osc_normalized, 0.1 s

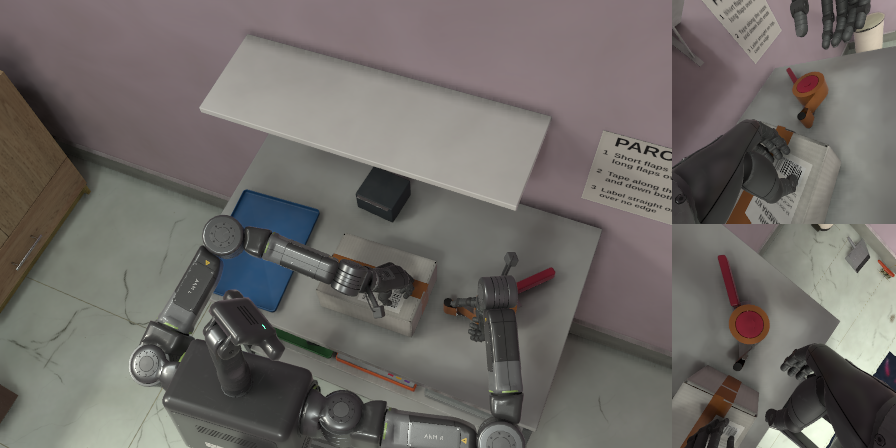R 397 -417 206, 13 71 -70, -12 -69 -72, 60, tips 15 9 125, 21 84 126, 4 84 125, -13 85 122, -28 87 109. L 430 -235 119, -3 -3 -100, -73 69 -1, 31, tips 15 -23 124, 21 -69 125, 4 -69 125, -12 -70 121, -28 -72 109. Base. Camera -293 -512 1856, 44 25 -86, 30 -95 -11

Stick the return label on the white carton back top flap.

[-0.002, 0.000, 0.001, 0.000, 0.000, 0.000, -0.25, 0.000, 0.000, 0.000, 0.000, 0.000, 0.000, 0.000, 0.000, 0.000, 0.000, 0.000, 0.000, 0.000, 0.000, 0.000, 0.000, 0.000, 0.000, 0.000, 0.000, 0.000, 0.36, 0.000, 0.000, 0.000, 0.000, 0.000, 0.000, 0.000, 0.000, 0.000, 0.000, 0.000, 0.000, 0.000, 0.000, 0.000, 0.000, 0.000, 0.000]
